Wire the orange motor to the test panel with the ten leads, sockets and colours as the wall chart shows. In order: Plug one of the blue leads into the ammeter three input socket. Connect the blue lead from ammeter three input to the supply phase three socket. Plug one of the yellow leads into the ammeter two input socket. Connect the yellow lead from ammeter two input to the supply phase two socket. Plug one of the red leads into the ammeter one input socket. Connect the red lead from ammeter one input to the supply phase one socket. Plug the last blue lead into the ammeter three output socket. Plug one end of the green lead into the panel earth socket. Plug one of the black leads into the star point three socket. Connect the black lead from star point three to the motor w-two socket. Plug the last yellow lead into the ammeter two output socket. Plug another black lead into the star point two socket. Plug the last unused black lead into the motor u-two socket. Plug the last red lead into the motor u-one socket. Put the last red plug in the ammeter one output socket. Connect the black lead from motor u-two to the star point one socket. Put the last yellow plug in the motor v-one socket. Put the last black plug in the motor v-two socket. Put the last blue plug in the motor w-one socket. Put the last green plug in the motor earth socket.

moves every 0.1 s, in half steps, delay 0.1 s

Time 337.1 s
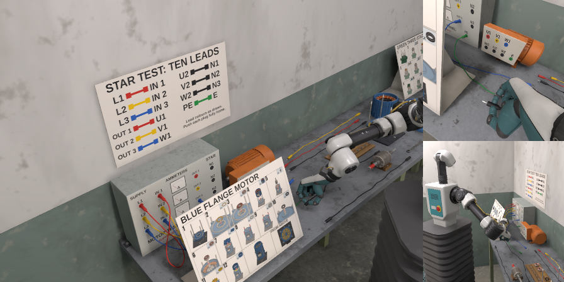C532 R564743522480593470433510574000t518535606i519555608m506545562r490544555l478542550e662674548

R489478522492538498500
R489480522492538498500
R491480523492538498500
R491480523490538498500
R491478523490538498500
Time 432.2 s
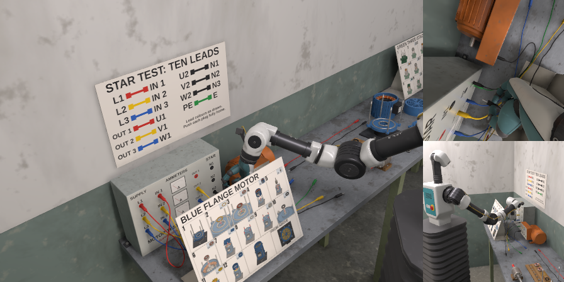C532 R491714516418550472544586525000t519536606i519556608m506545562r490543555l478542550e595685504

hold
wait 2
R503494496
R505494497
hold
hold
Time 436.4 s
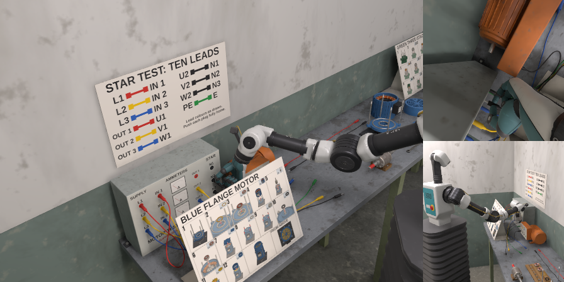C532 R483717526415543470533588534000t517537606i519556608m506545562r490543555l478542551e592680507

R489492512498502498500
R487492516498504498500
R486492518496504497500
R489492516496502497500
R491492513498502498500t504519488i504481486
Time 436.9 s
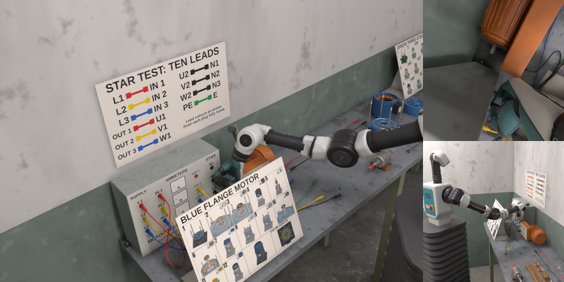C532 R482717528415544471535588531000t516537606i519556608m506545562r490543555l478542551e588675507

hold
hold
hold
R500494500
R506496491
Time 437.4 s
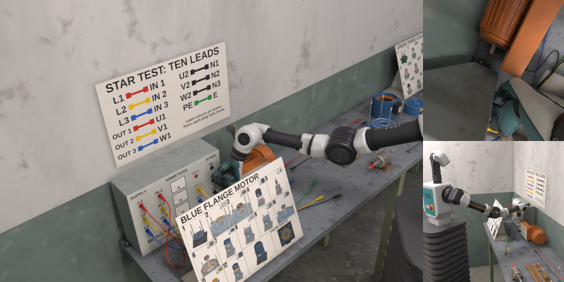C532 R481716528416545471537588529000t515537605i519556608m506545562r490543555l478542551e587673508

R506496489
hold
Rt503517489i503483487
Ri503482487
Rt503518488i504481486
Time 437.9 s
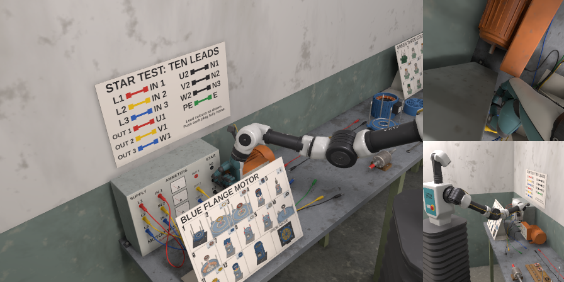C532 R482717528415545471537588530000t517537606i519556608m506545562r490543555l478542551e589676507

hold
hold
R503496496t501510495i502490494
R502496498t499500500i501500500
R507494493t500498500i500502500
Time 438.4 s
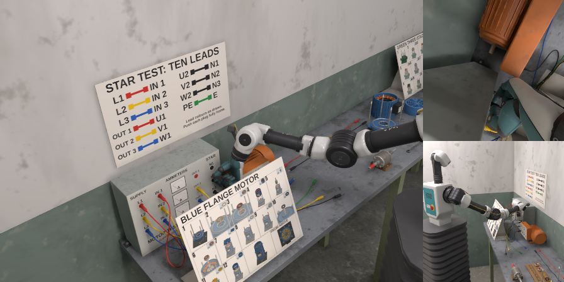C532 R482717528416545471537588530000t517537606i519556608m506545562r490543555l478542551e589676507

R517490487t500495500i500504500
R529486477t500491501i499509499m500499503r500499502l500499501
R536482475t501493501i499509499m500499506r500498506l501498505
R539482471t501496500i499505499r500499504l500499503
R535482470m500500506r500497504l501498505
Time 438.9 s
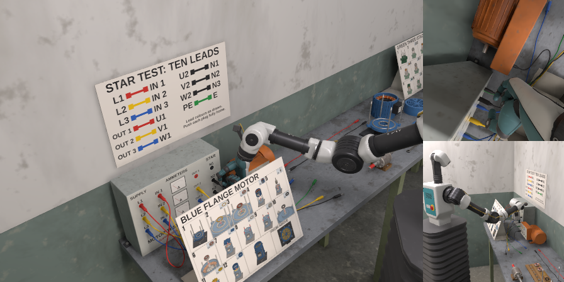C532 R488714524415545471537588530011t517529607i518566608m506544567r490541559l478541554e594682507

R528486473m500500505r500499505l500500503
R523488476i500499500m500499505l500500502
R516490483l500500502
R510492490r500500502
Rm500500501
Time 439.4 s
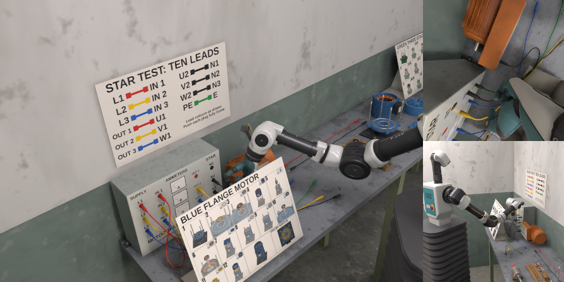C532 R494712518415545471537588530011t518529606i518565607m506543573r490540565l478540558e600688506

Rl501500501
hold
Rl501499501
R503496496
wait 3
R509494504502496498500i500501500
R518490512505492497500
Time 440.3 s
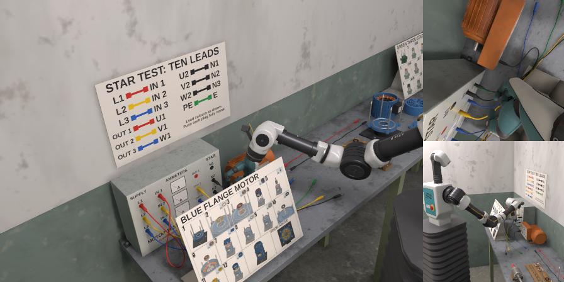C532 R494711518416545471537588530011t518529606i518565607m506543574r490540566l479539559e600688506

R534486523511486494500
R547484532518482491500
R555484540522478490500
R557486542524476491500
R555488542524474493500
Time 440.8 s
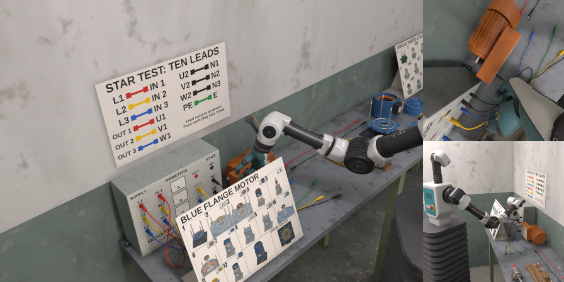C532 R505709526424555466536580547011t518529606i518566608m506543574r490540566l479539559e605687512

R551490541524474495500
R539492530519480498500
R527494518513488498500
R513494507506494499500
R506496501502498498500
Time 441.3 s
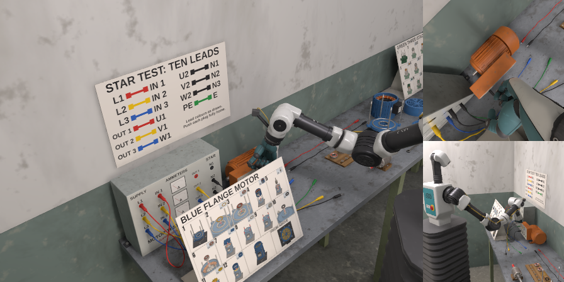C532 R515708535432563463529570565011t518529606i518566608m506543574r490540566l479539559e614687520

hold
hold
hold
B498498497
B492492490
B485485482
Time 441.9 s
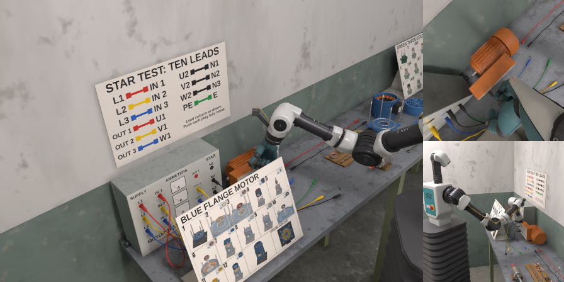C532 R516708535432564463530569566011t518529606i518566608m506543574r490540566l479539559e615686520

R510494502 B481480476
B480480475
B483483480
B491491489
hold
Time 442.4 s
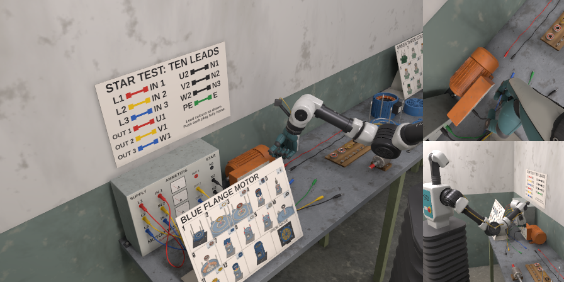C532 R538708552429563468534570563011t518529606i518566608m506543574r490540566l479539559e634686529

hold
hold
hold
hold
hold
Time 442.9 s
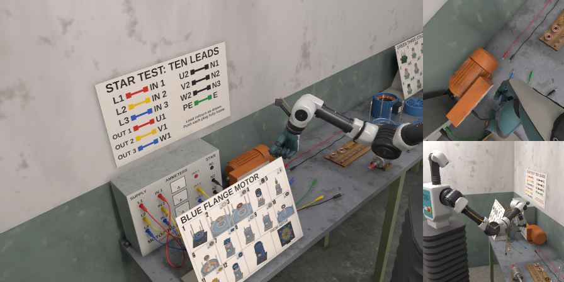C532 R537708551430564469535569563011t518529606i518566608m506543574r490540566l479539559e635686528

hold
hold
R504500503504496499500
R511504515509492498500
R522512531513486497500
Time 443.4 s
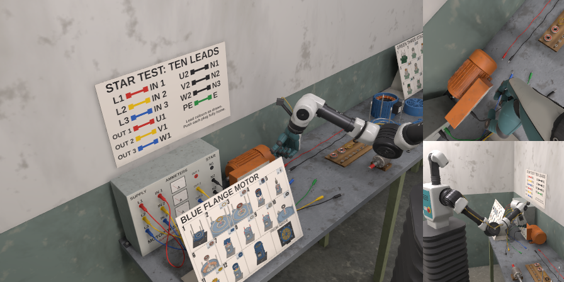C532 R538708552430564469534569564011t518529606i518566608m506543574r490540566l479539559e635686529

R530518543519480496500
R537524548524478493500
R537528548524476493500
R534530546524474493500
R534532546526474493500
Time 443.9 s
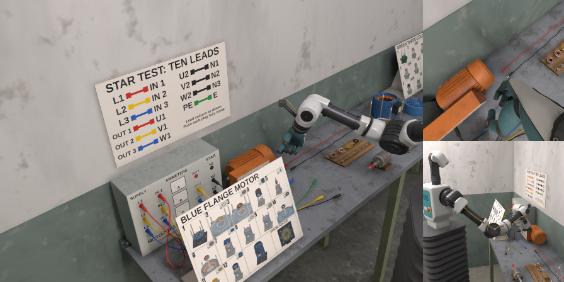C532 R546715563439573469525555579011t518529606i518566608m506543574r490540566l479539559e643685533

R534532544526476493500
R536536542526476491500
R536536542526474491500
R533534537524474493500
R535534538524476493500
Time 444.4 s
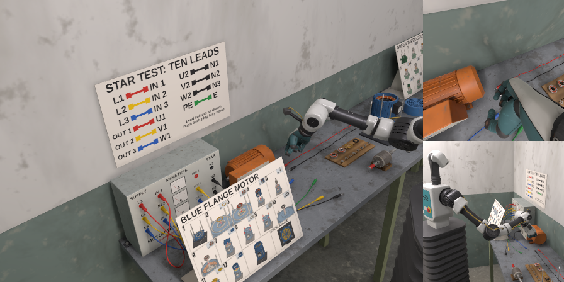C532 R555725576452583473508534594011t518529606i518566608m506543574r490540566l479539559e651685535

R534536535524476491500
R536536536524476491500
R536534534524476491500
R536534534524476491500
R534536532524476491500
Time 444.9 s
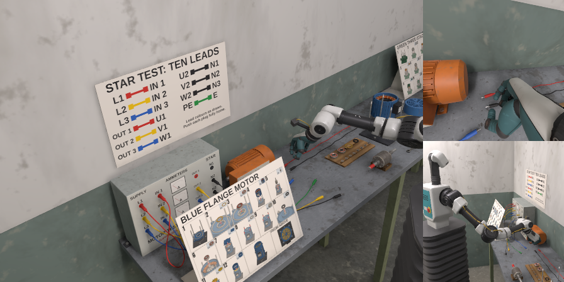C532 R565735586464592482488514598011t518529606i518566608m506543574r490540566l479539559e659684536

R530540524520480492500
R521540517515486495500
R511532508509492498500
R504520503
R500508498
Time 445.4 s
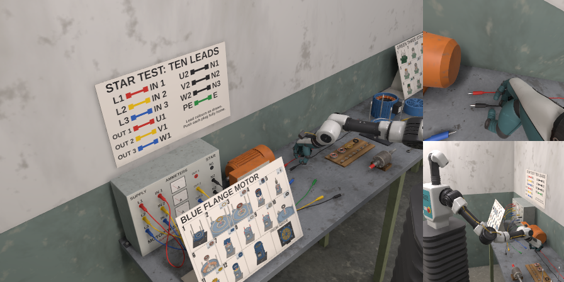C532 R571746593472596492473500596011t518529606i518566608m506543574r490540566l479539559e662686535

hold
hold
hold
hold
R487500493500498500500
R473504490
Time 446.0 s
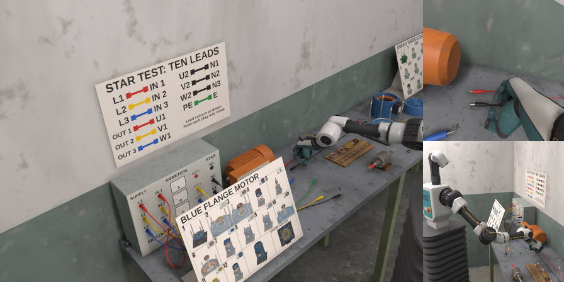C532 R571747593472596492473500596011t518529606i518566608m506543574r490540566l479539559e661686535

R466514489500498500500
R469524490
R481526492
R495522497
R502516498
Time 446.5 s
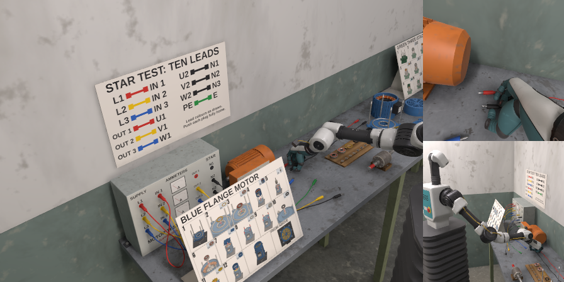C532 R564753591472596491471500596011t518529606i518566608m506543574r490540566l479539559e653689532

R501508496
hold
R500498498
Rt500504500i500495500
hold
hold
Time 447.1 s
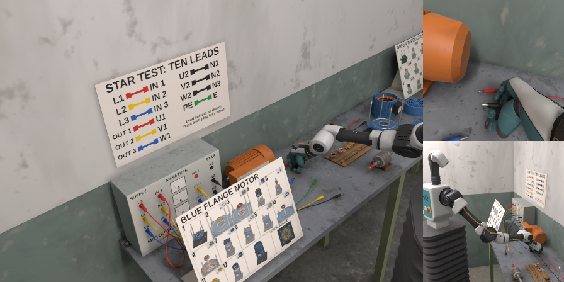C532 R565755591472596491471500596010t518529606i518565607m506543574r490540566l479539559e652689531

Ri500498499
Rt501509496i502491495m500500498r500501498l500501498
Rt501516492i503484491m500500497r500500497l500500497
Rt502517491i503484491m500500497
Rt501512494i501488494m500500497r500500497l501500498
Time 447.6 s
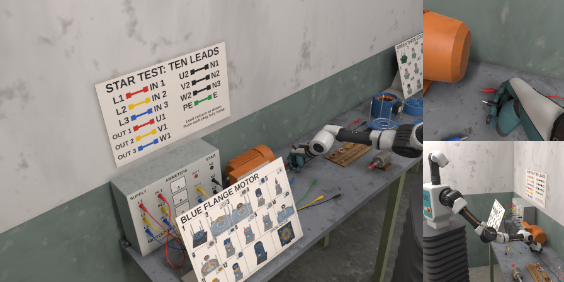C532 R565756591472596491471500596000t519536604i520557605m506543572r490540564l479540558e652690531

Rt500507497i499492497m500500497r500500497l501501498
Rt500504498i498493497m500500497l501501498
Rt501505497i497494497m500500497r500500497l500500498
Rm500500497l500500498
Rt501508497i502492497m500500497r500500497l500500498
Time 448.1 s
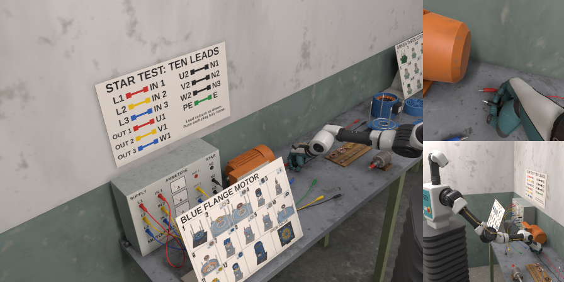C532 R564755591472596492471500596000t518537605i519557607m506544568r491540561l479540555e652690531

hold
R501494496i501492496m500501497r499501498l500501498
R500488498t501510495i501490494
R498478500t501509495i501491494
R498466500t501508496i501492495m500501499r500501499l500501499
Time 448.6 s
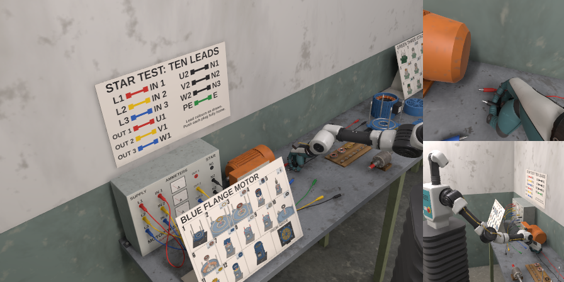C532 R565755591472596491471500596000t518537605i520557607m506544563r490541557l479541552e653689531

R500452498500498502500
R502440498499498504500r500502499
R504426501499498506500
R504416501496496507500
R502404502496496509500t501509496i501491495
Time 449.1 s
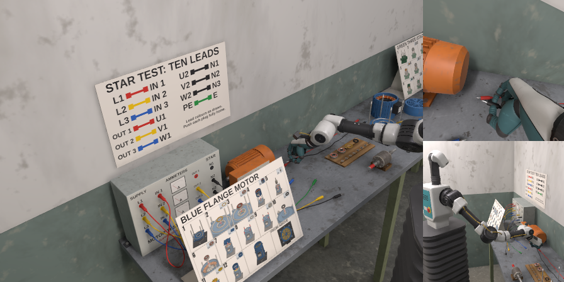C532 R565742592470595491470500596000t518537605i519557607m506545563r490542556l478542551e657686535

R502394502496496511500
R504388501495496513500t501511494i501489493
R504386501495494513500t501509496i502491495
R504386503495494513500t501511494i502489493
R504388503497494514500t502513493i503487492
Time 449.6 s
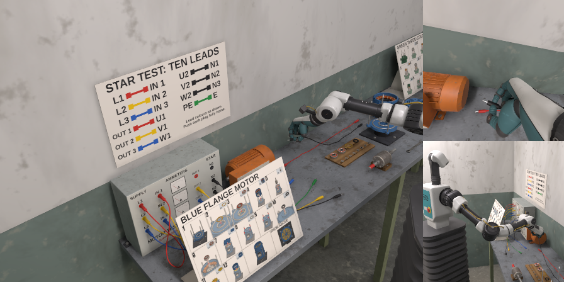C532 R565716593461591486467500594000t518537605i519557607m506545563r490543556l478542551e666674544

R504388503497496514500t501508496i501491494r500501499
R504388501497496514500t501507497i502492495
R504388501497494514500
R504388501498494512500
R504386503496494511500
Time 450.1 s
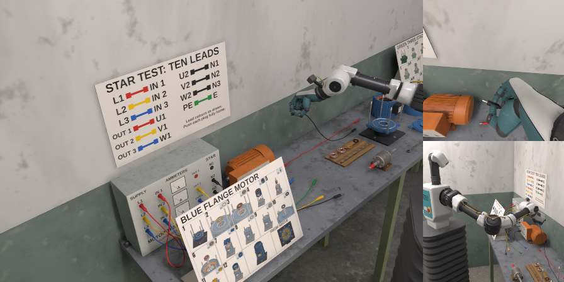C532 R565687594451585482463498593000t519537606i519557608m506545563r490543555l478542551e672659550

R504388503495496513500
R505388503497496514500
R506388501498496512500
R506390499498494512500
R507388495498494512500
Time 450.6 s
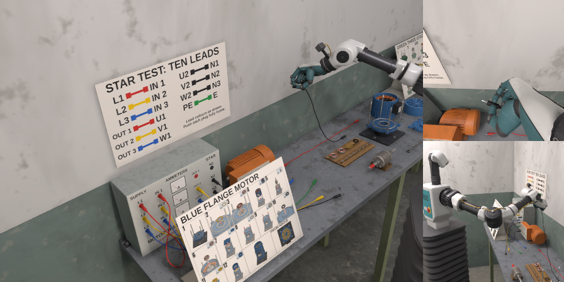C532 R567658595442579478460496591000t519537606i519557608m506545563r490543555l478542551e673648553

R509390494498496512500
R513390488498496512500
R518390481498496510500
R524394472499498506500
R528404461495498503500
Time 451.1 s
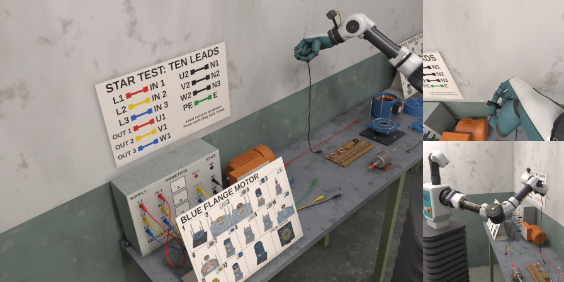C532 R570630593436572473456494590000t519537606i519557608m506545563r490543555l478542551e669643555

R535418450494496499500
R536436442493496494500t501508496i501490494
R537454438492496490500t501510495i502488492
R532470441490496488500t501512494i502487491
R529478449492496488500t501514492i503485490
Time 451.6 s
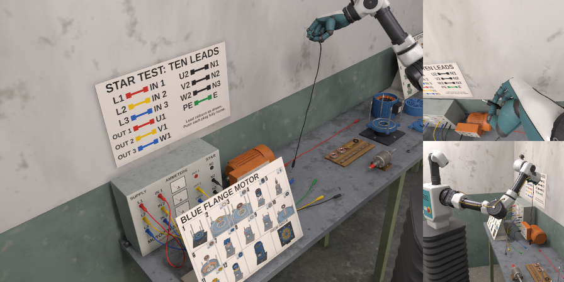C532 R579611581438572468454500589000t519537606i519556607m506545563r490543555l478542551e667638555

R523484458494496491500t502516491i504484488
R517488465495498493500t502515491
R514490472497498493500t501511495i502488492m500500499
R510492482t501507497i502491494
R504494489498498498500
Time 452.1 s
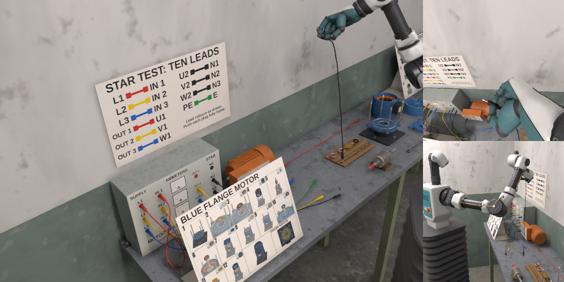C532 R585608571444574463453508588000t519537606i519556607m506545562r490543555l478542551e665636556

hold
Rm500500501
hold
hold
hold
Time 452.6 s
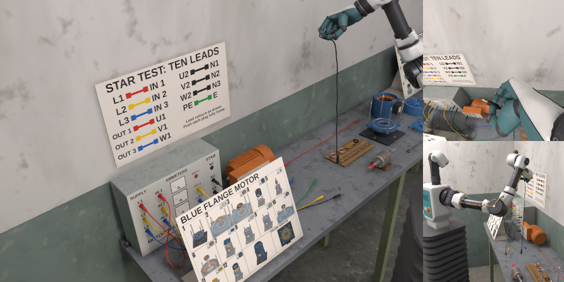C532 R586608569446575462452509587000t519537606i519556607m506545562r490543555l478542551e665636556

hold
hold
R497496495
hold
hold
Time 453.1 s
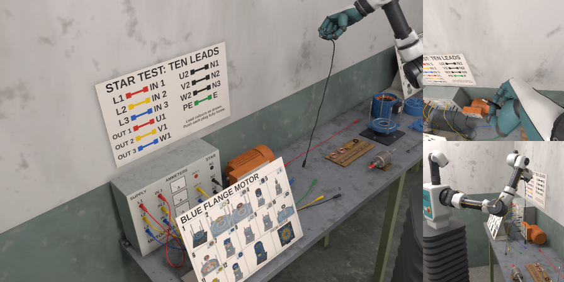C532 R585607569446575462452509587000t519537606i519556607m506545563r490543555l478542551e664636556

hold
hold
hold
hold
hold
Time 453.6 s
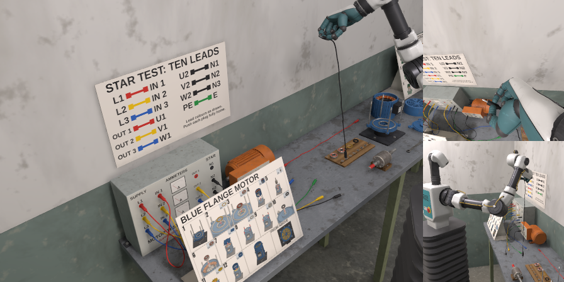C532 R585607569446575462452509587000t519537606i519556607m506545563r490543555l478542551e664636556

R497498495500502500500
R495502495498502500500
R491510492496502497500
R490516490495504495500
R485524485493506494500t500507497
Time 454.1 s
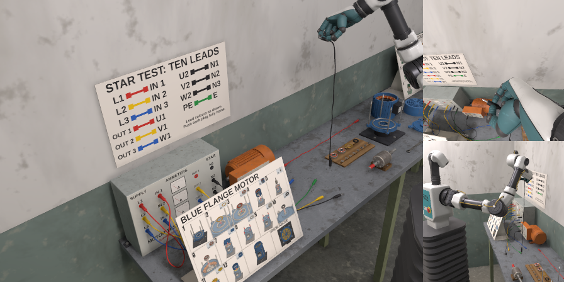C532 R585609569446575462453511588000t519537606i519556607m506545563r490543555l478542551e664636556

R483530482491508494500
R478538477489510494500
R476544477487510493500
R471552474485512493500
R465558470483514492500
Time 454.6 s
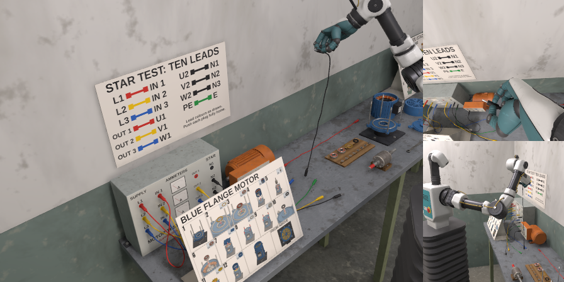C532 R580618564446574459461521589000t519537606i519556607m506545563r490543555l478542551e664640555

R458566467483514492500
R454572464481516492500
R448580463481518492500
R444584462479520494500
R443586460478520496500
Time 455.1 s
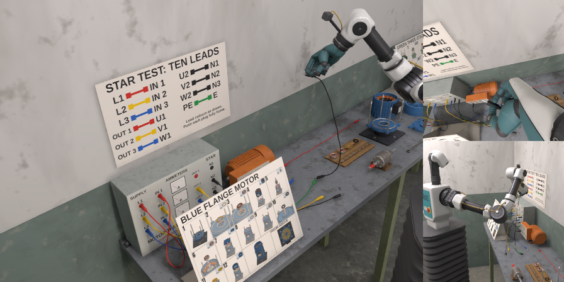C532 R569637557445570455475538589000t519537606i519556607m506545563r490543555l478542551e657650554

R445588460478520496500
R445588460478522496500
R444590462478522498500t500506498i502491493
R448590463478522498500
R450594465478522498500
